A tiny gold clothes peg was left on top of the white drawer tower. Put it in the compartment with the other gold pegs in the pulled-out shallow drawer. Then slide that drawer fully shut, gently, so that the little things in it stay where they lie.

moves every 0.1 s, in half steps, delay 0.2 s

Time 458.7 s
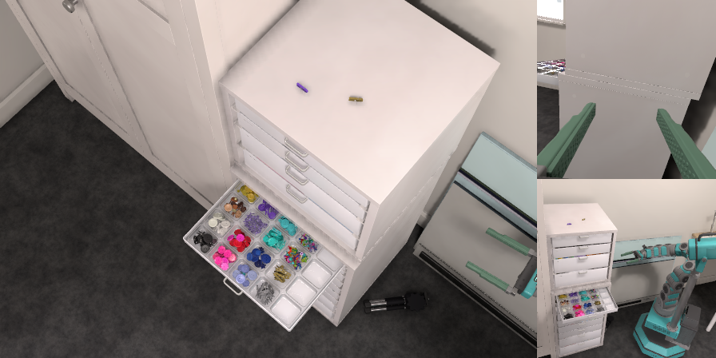C568 R602888362418507557557493582080e668861265

hold
R500496500
R500484500e500484500
R498468500e500468500
R498454500e498456500
R500448500e496452499
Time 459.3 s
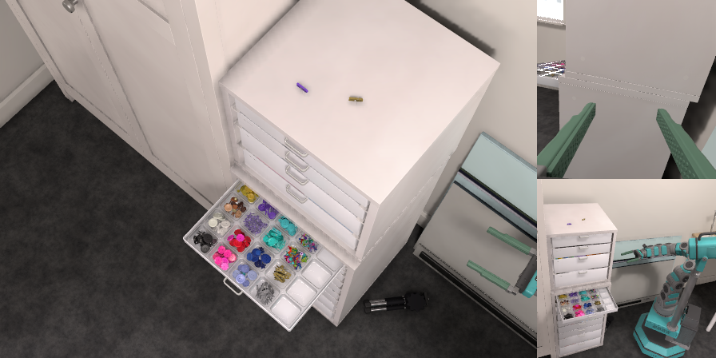C568 R602884362418507557557493582080e668858265

R500456500e498458500
R500464500e502464500
R500460500e502462500
R500456500e500458500
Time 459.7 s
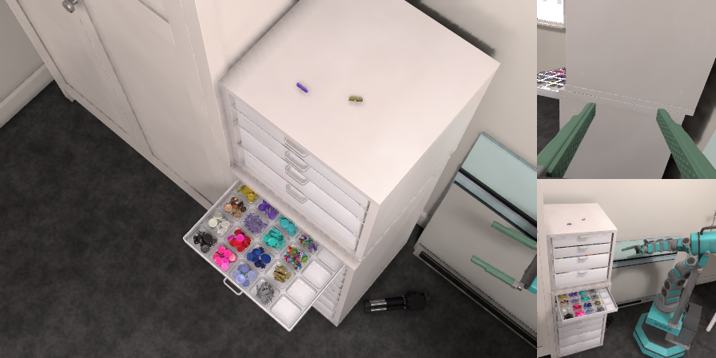C568 R602875362418507557557493582080e667850265

R500458500e500460500
R500468500e504466501
R500482500e507476503
hold
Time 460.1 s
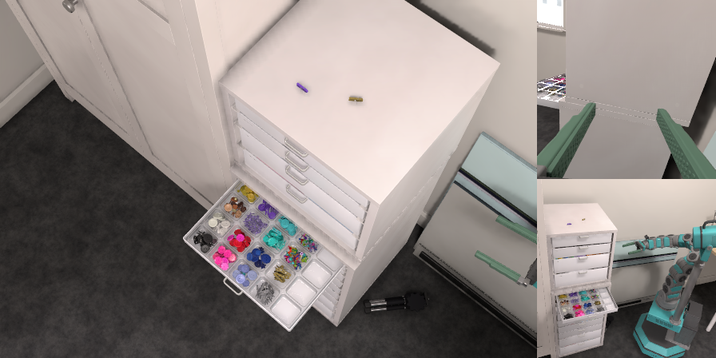C568 R602865362418507557557493582080e667839265

hold
hold
hold
hold
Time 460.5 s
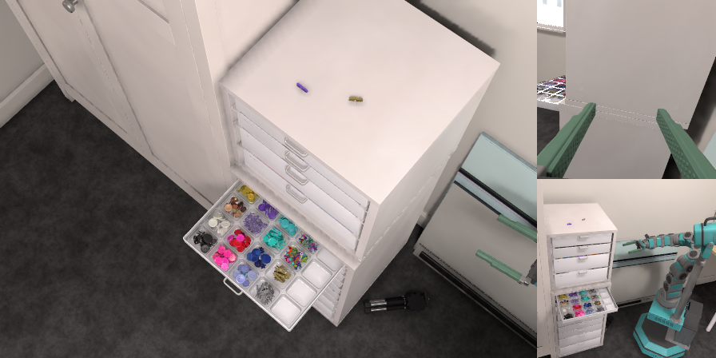C568 R602865362418507557557493582080e668838265

R493480503
R489458504498500500495
R482436507496502497500
R476416508496502497490
R472404509494502497500
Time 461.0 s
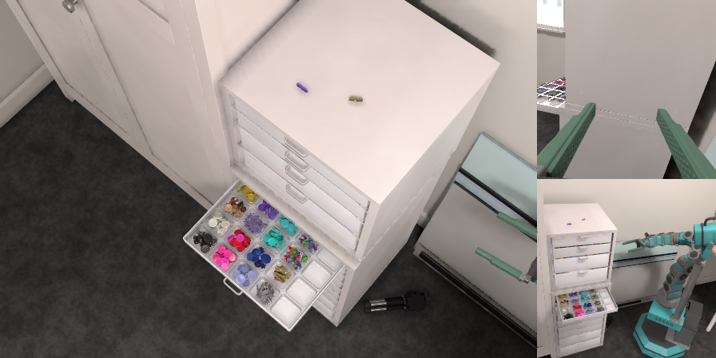C568 R600859362418508557557494582080e663831265

R471402511494504497491
R473400511494504497500
R474400509494504497493
R473400511494504497500
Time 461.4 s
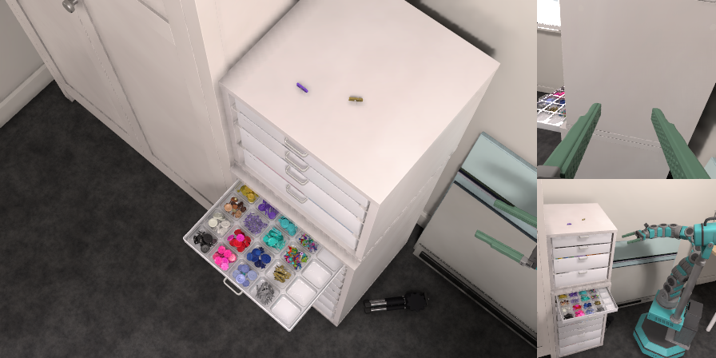C568 R595841364420514558558495582064e653819264

R473400513494504497494
R469402514494504499500
R464404517494504499493
R457408524496504499500
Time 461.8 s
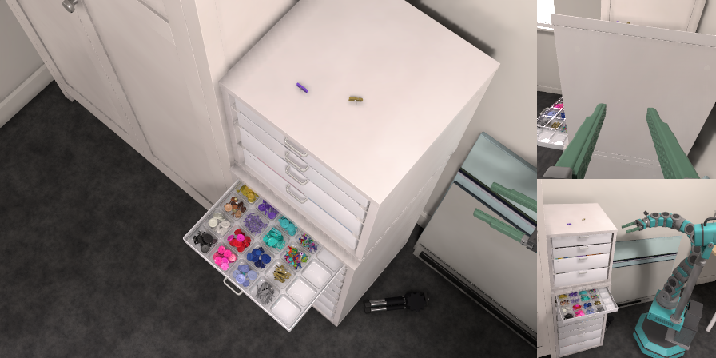C568 R589819366422521558559497580051e638805265

R449416533496502499495
R441428539498500500500
R432440548500496502497
R424454554500490502500
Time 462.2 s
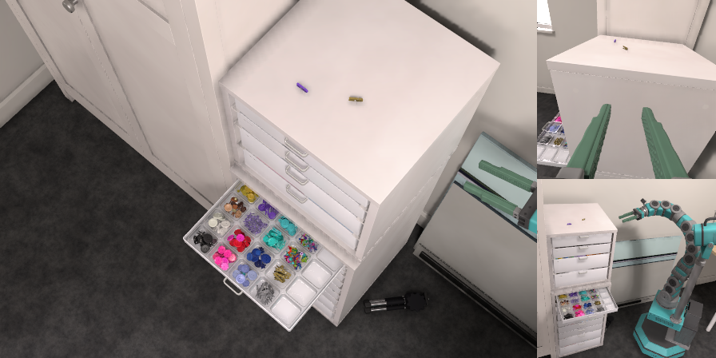C568 R579799371424527559561500579039e626796272

R421466558500486500500
R421482562500484500500
R423492562500482500500
R428500557502484500500
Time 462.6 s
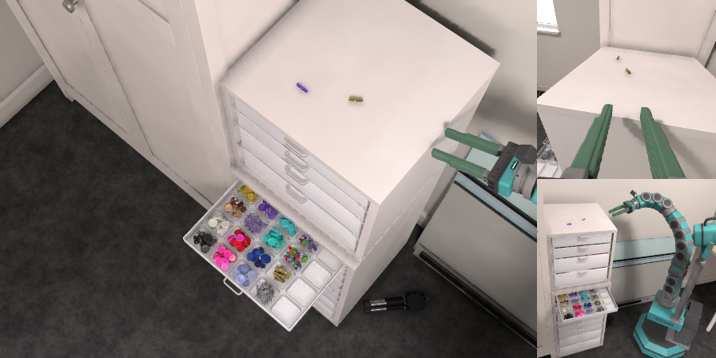C568 R562789382421530553555500583036e619794290

R434504554502486500500
R442504546500486502500
R452504539500490502500
R461500533502492502500
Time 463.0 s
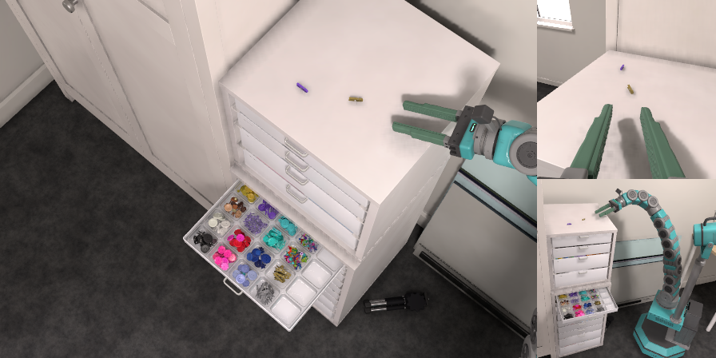C568 R543789397415533541544500590036e614801321

R471498525
R482500521
R492498509
R499496504500498502500
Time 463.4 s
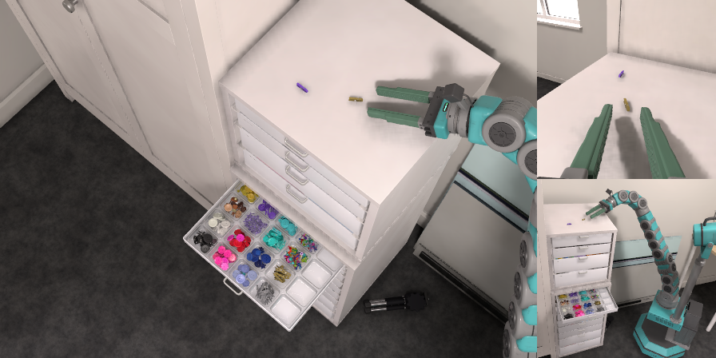C568 R536790403414534538540500592036e612808335

Re494514519
Re495506505
Re500502500
R502500498e501504504
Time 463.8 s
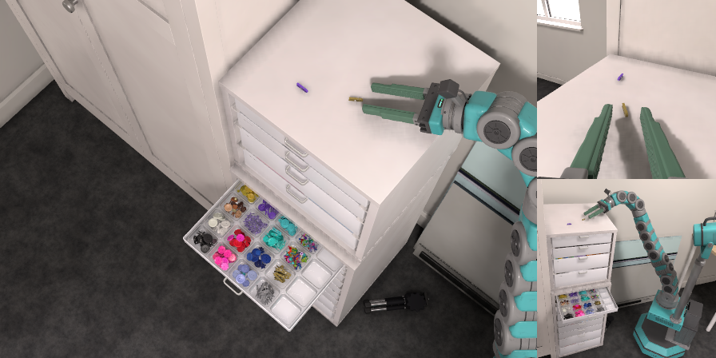C568 R534790404413533537539500592036e611811340

Re502504502
hold
hold
R500498500
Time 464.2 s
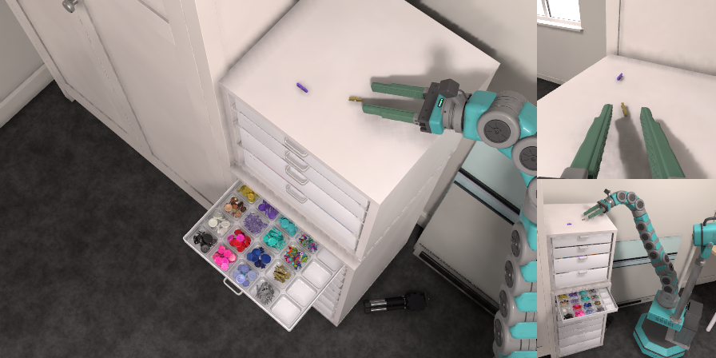C568 R534790404413533537539500592036e611811340

R496500501
R492502500
R492500498e492494490
R494498499e490494490
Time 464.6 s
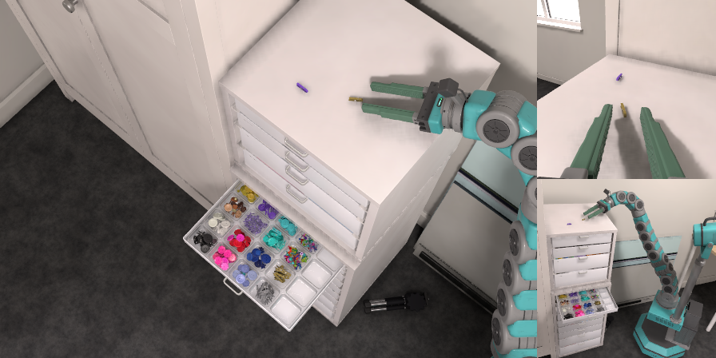C568 R533791405413533537539501592036e610812341

R494500501e488502498
R493504503e489504502
R494502501e489504502
R494500501e491504502
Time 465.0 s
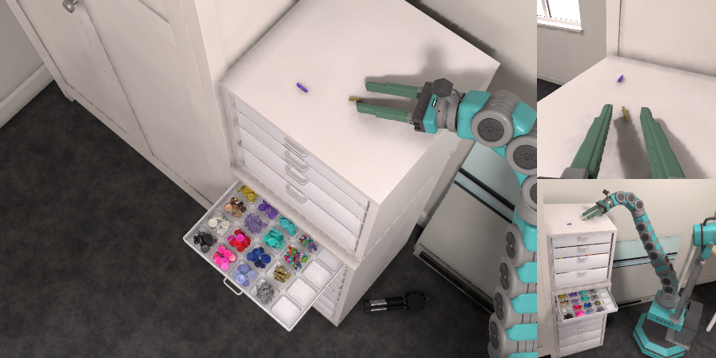C568 R531791405413533537539500592036e608811340

R492502500e491504504
R494502501e493504503
R494502501e494500499
R496504501e496496491
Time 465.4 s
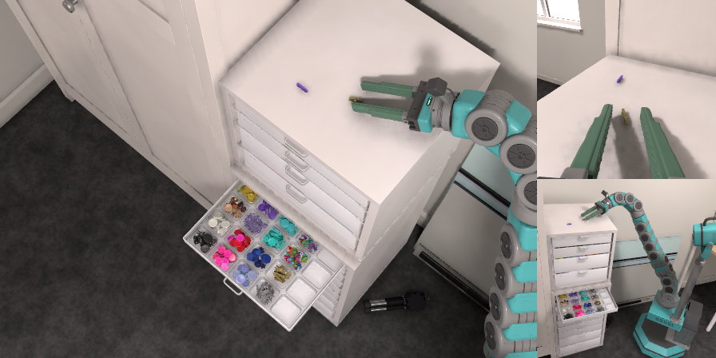C568 R529792406413533537539500592036e606812340

R496506499e497492485
R498506498e499490484
R501504496e500490482
R502498498
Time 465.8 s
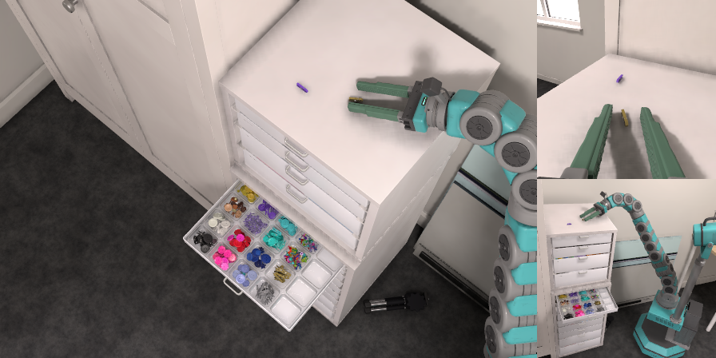C568 R527793407413533536539501592036e605811339

hold
hold
hold
hold
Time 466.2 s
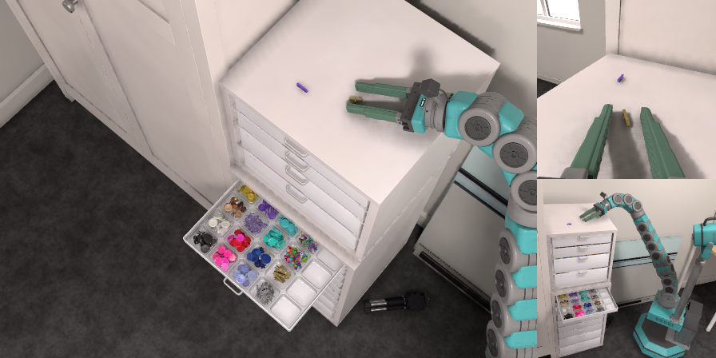C568 R527794407413533537539500592036e605810338

hold
R504498499500500500487
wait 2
R503496496
hold
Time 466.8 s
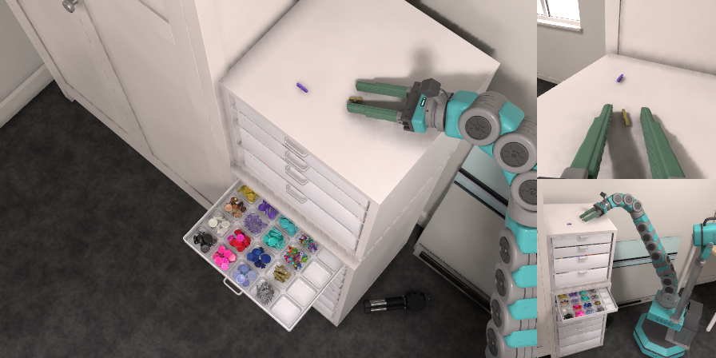C568 R527794407413533537539500592036e605810338

hold
R505496497500500500477
hold
R502498498
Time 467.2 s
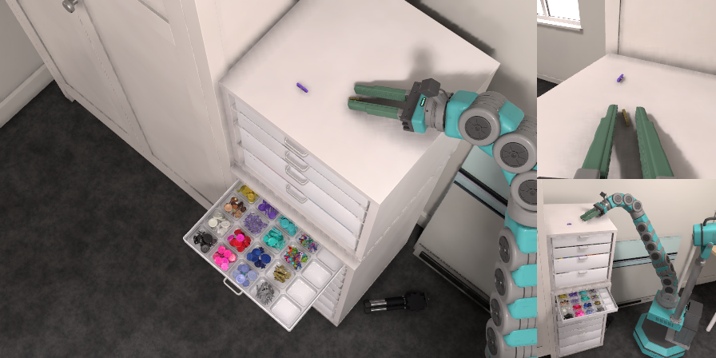C568 R527793406413533537539500592015e605810338

hold
hold
R505492497
R507486495502500502500
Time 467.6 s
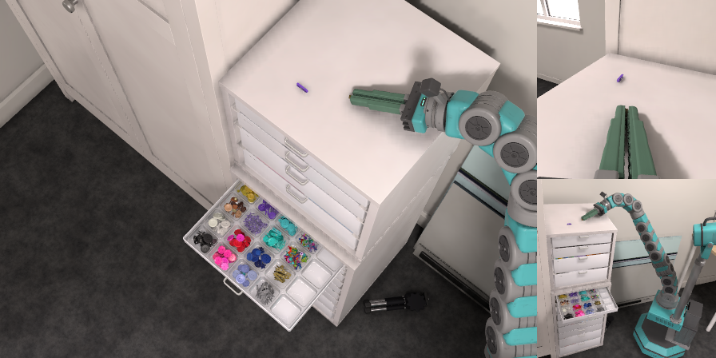C568 R527794406413533537539500592003e605811339

R516484493503500505500
R525478487503500507500
R534478484503502507500
R536484485503502505500
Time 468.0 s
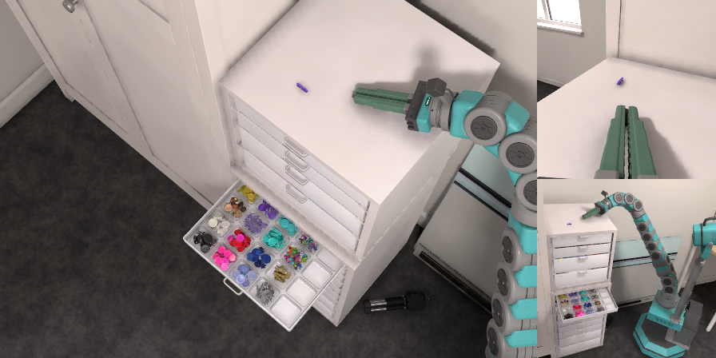C568 R529791405412530537538500592003e606810337

R527490487
R511496494500500500500
hold
R502500498
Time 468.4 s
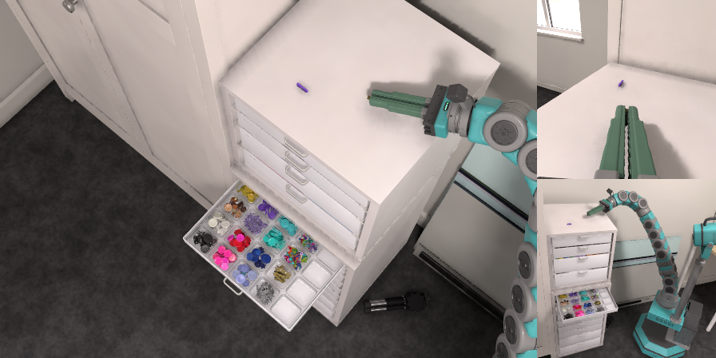C568 R535788403411527538539500592003e611805329

hold
R511496484500498500500
R523496466500496500500
R538494440500490500500
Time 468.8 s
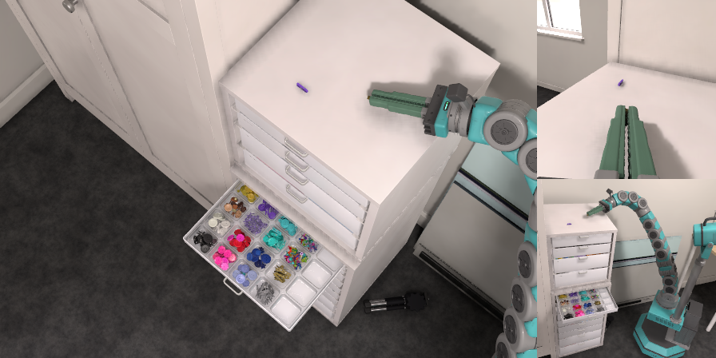C568 R536788402411526537538500592003e612805328

R549492418500486500500
R555494409500480498500
R558494403500476498500
R561494406498476498500
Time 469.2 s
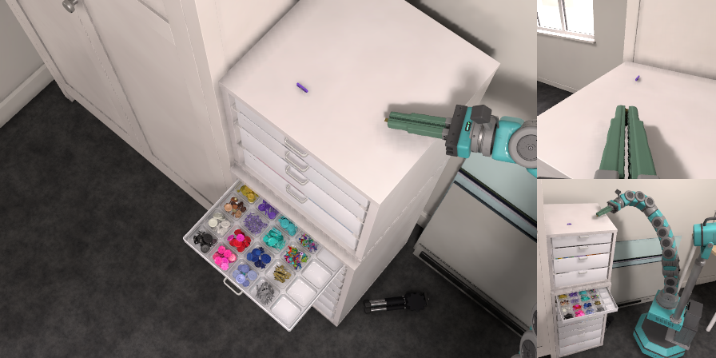C568 R545787386407525528529500596003e621800314

R560494404498476498500
R555498405500480500500
R549508404498484500500
R528518418498496500500
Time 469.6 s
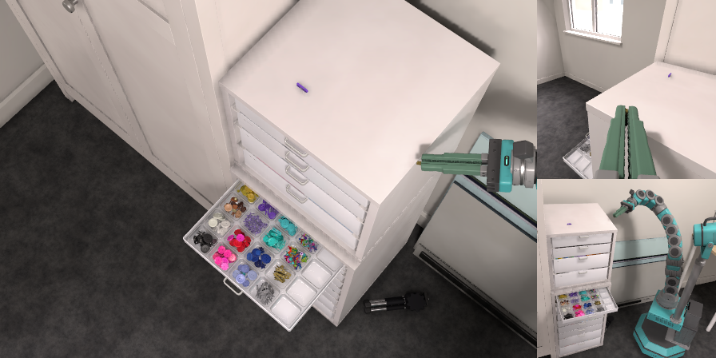C568 R557787365404524514514500599003e633799303

R499532441496508499500
R483542454496516501500
R468552465495522503500e494508403
R454562477495528503500e498518414
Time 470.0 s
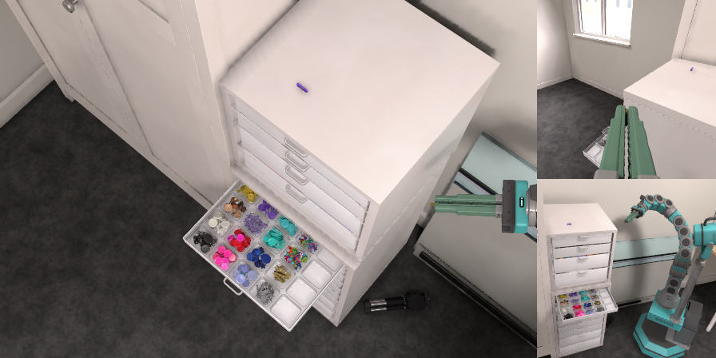C568 R559793351404522515516502599003e637798288

R447566481495532503500e493522419
R442566483495536505500
R442566485495536507500
R445566487495536507500
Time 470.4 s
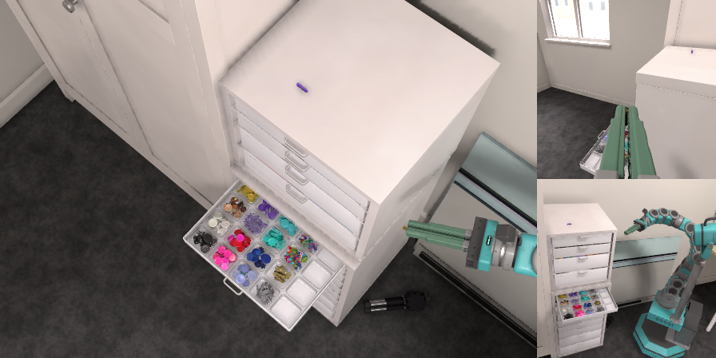C568 R546808345409518536538508592003e635804265

R453560491497534507500
R461548490499528506500
R467540493497524506500
R467540493497522506500
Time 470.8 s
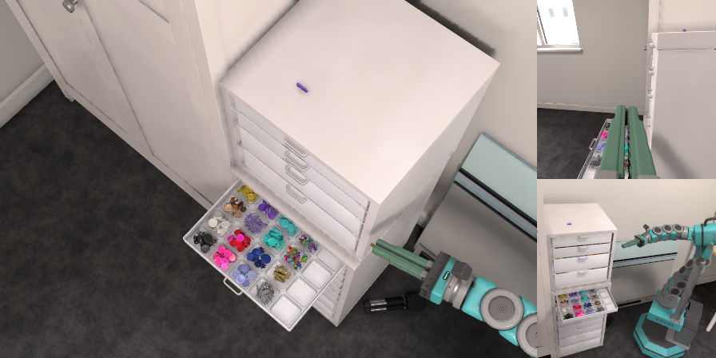C568 R536821342417514554555512582003e632808257

R465540493499520504500
R461546492497518504500e471506523
R460544494499520506500e456504516
R457544492498520502500e433496499
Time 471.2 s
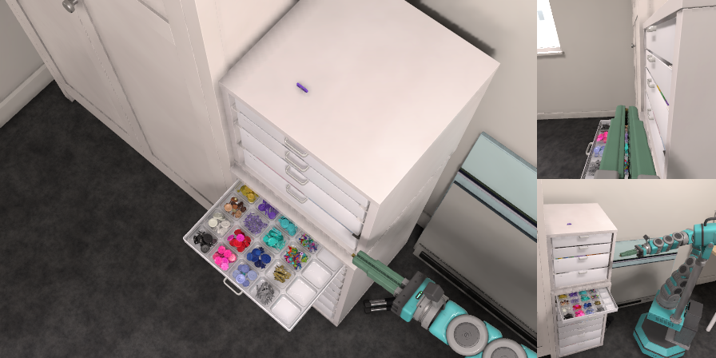C568 R528831340424513564566516574003e631812261

R451552488495518493500e409490474
R445554487494518491500e397492462
R445554489492520488500e403494487
R447556488489522484500e415492520
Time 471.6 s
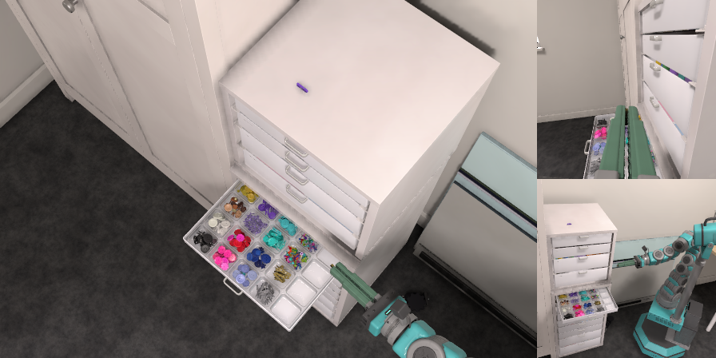C568 R517842338434516573575516564003e618811261

R453562491486524479500
R459562492486526479500
R463570493483526480500
R466570495481526482500
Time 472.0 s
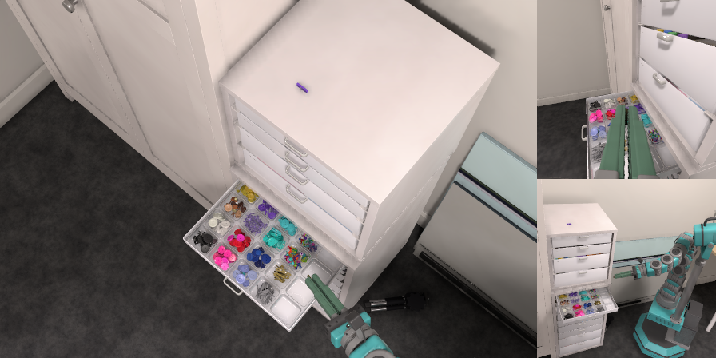C568 R505857335452534581588509548003e594809266

R469578500481526482500
R473586505481526484500
R481584504484520489500
R489574506489512494500
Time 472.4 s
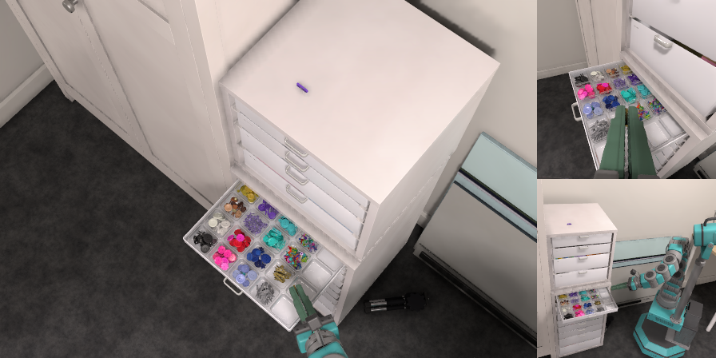C568 R499872335471550582595503532003e577811272

R495558505493506497500
R499540506
R500518502
R500504500
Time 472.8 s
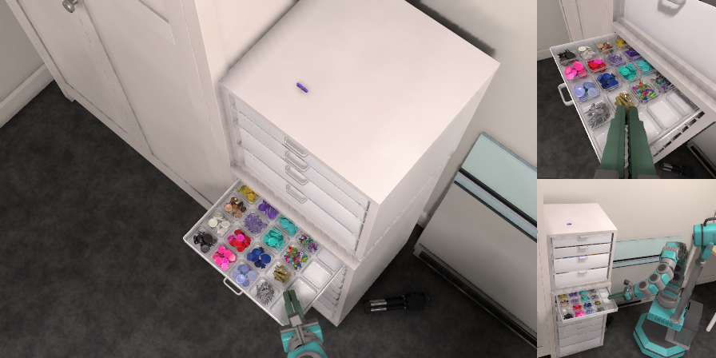C568 R496888336481557580597500523003e563817276

hold
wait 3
R502496500
hold
hold
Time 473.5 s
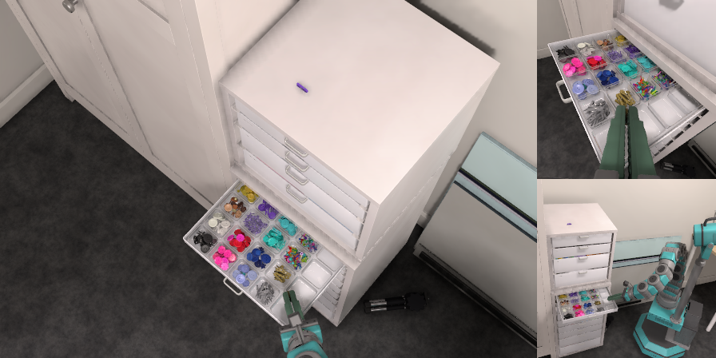C568 R496889336481557580597500523003e562818276

hold
R494504519
R488510538
R486516550
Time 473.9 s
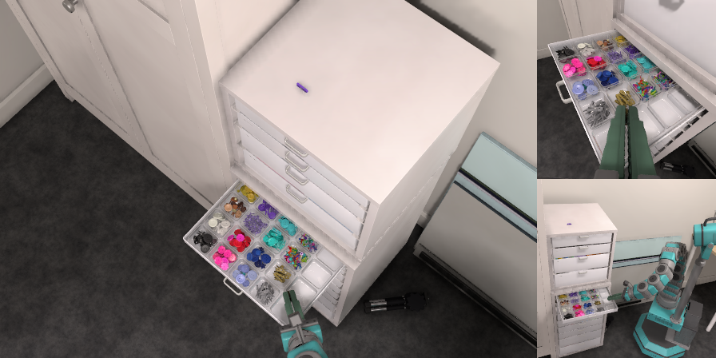C568 R496889338481558580597500523003e561818277

R485522554
R487528546
R492530533
R496522520
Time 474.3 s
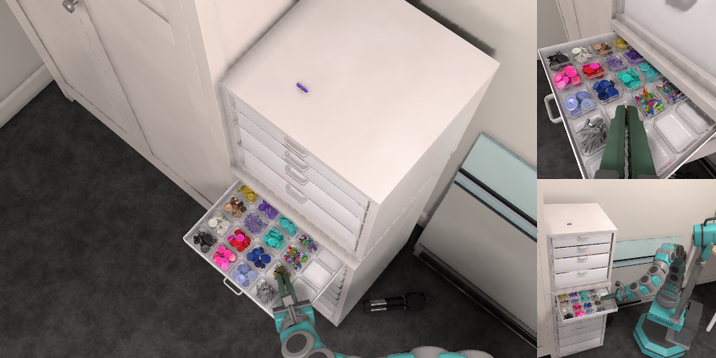C568 R492893348482558580597500523003e558820282

R500516512500500500510
R501508504500500500509
hold
hold
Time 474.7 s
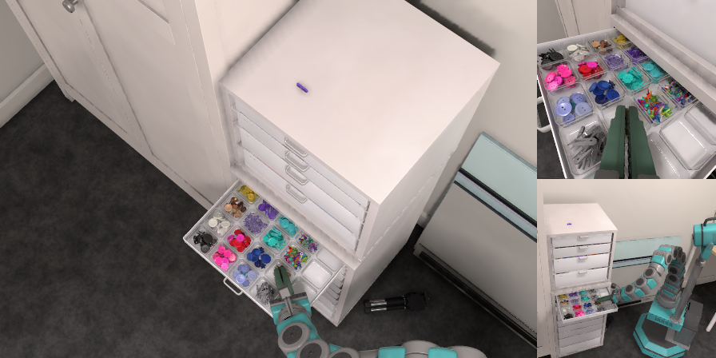C568 R491898352481557580597500523003e554823285

hold
hold
hold
hold
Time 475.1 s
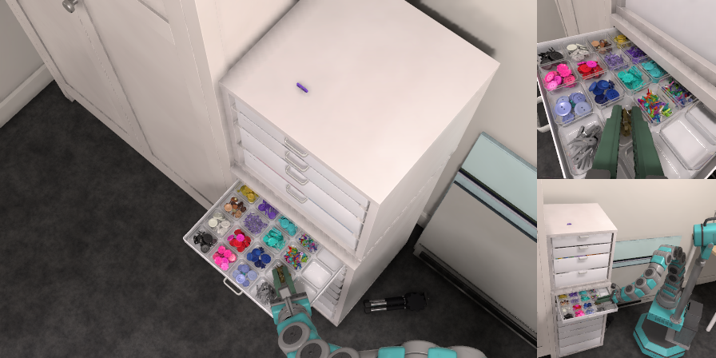C568 R491898352481557580597500523012e554823285

hold
hold
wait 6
R497480495
R486462487500502500540
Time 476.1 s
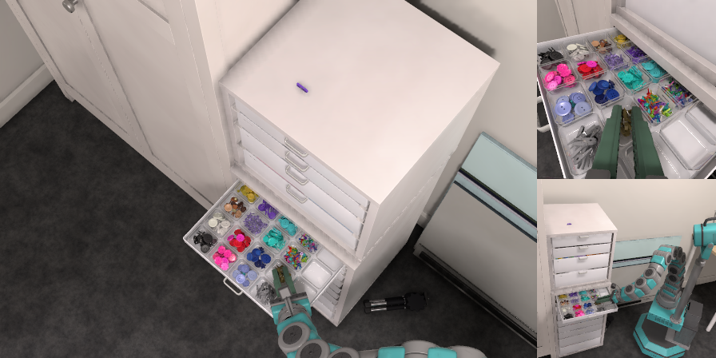C568 R491898352481557580597500523012e554823285

R462460474500510500540
R439468466502520500540
R428484460502526500540
R426492459502528500540
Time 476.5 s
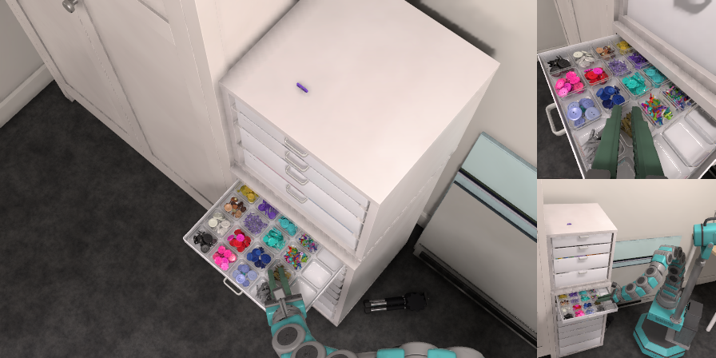C568 R487892349484558580598500520012e551822284

R432496462502528500540
R441496468504526501540
R447498471504524501540
R450516474504522501500
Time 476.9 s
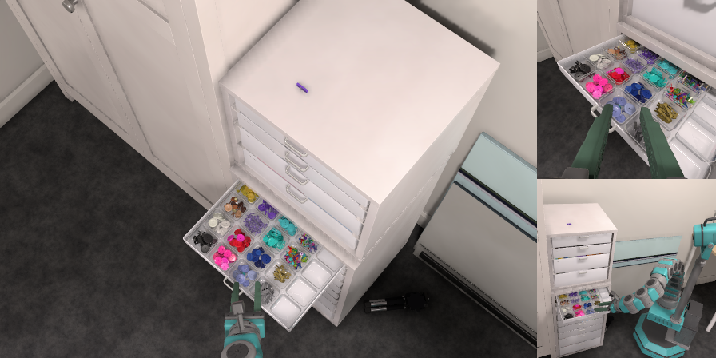C568 R471890341501559581600499499040e528829273

R502498500500500500500
hold
hold
hold
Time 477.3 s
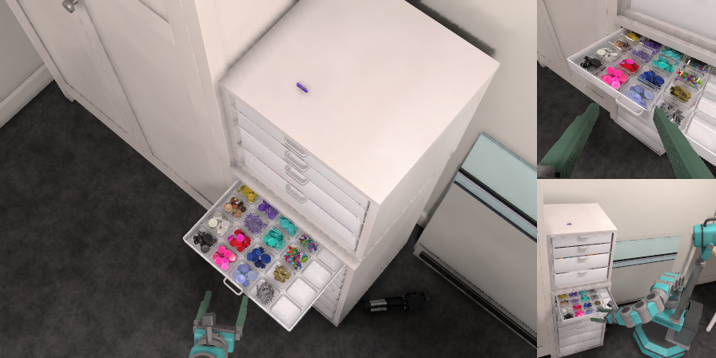C568 R464892337511559580599498488076e515837266

hold
R500498500
R493500493500494500500
R487504485500486502500
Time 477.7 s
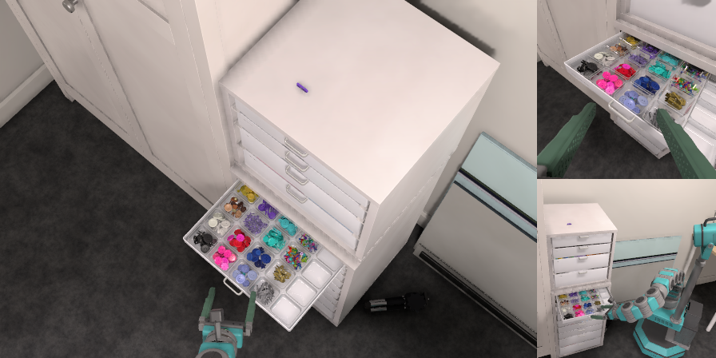C568 R466890337509559580599499489080e517835268

R487504483500482502500
R489506486500482502500
R489514486500482502500
R490520488500482500500
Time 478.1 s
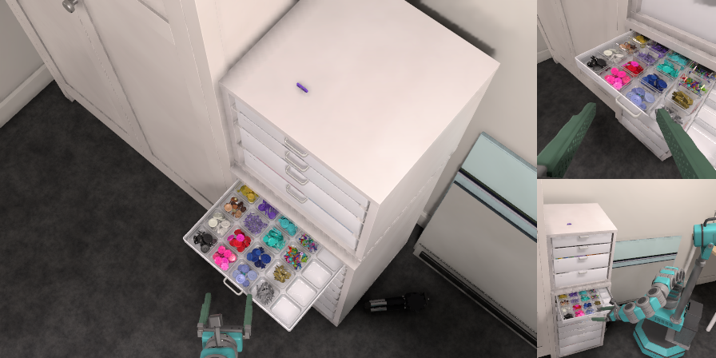C568 R463891335502559581600500498080e520834267

R495528493
R498538498498496502500
R502540502
R505536505
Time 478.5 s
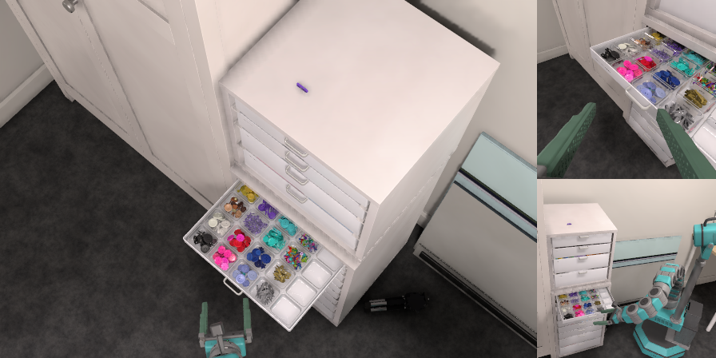C568 R461897332492558581600500510080e523834268

R509524508
R512512511
R512502511
R510498512
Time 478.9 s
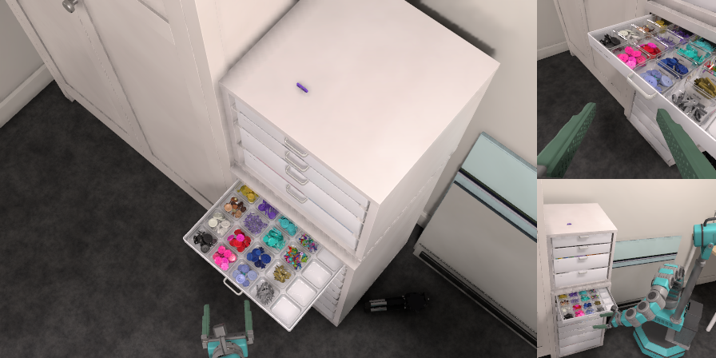C568 R462904334492558581600500510080e523836270

R511498514
R515498517
R520498522
R523498527
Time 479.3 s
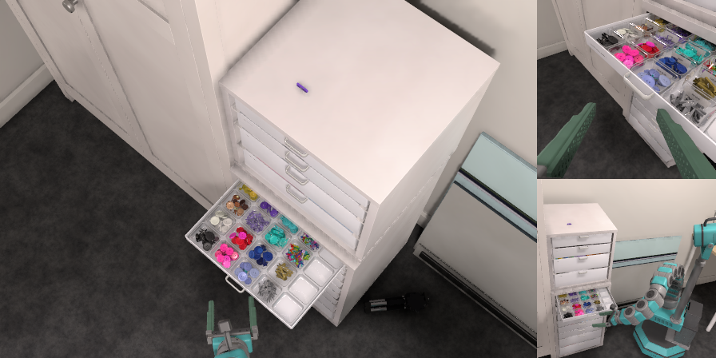C568 R464904336492559581600500510080e525835272

R528498532
R532500535
R534500535
R534498535
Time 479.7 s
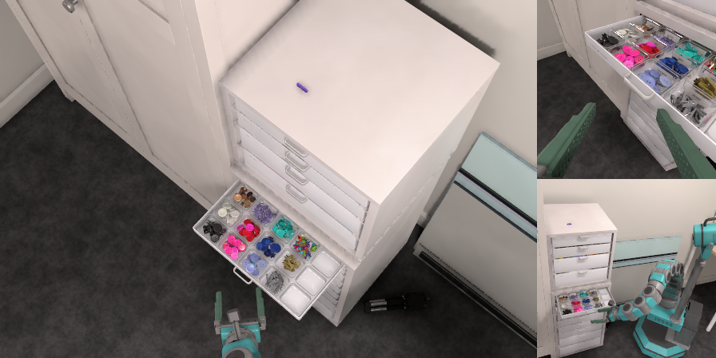C568 R468904342491559581599501510080e528834276

R534498537
R532498537
R532498535
R534498535
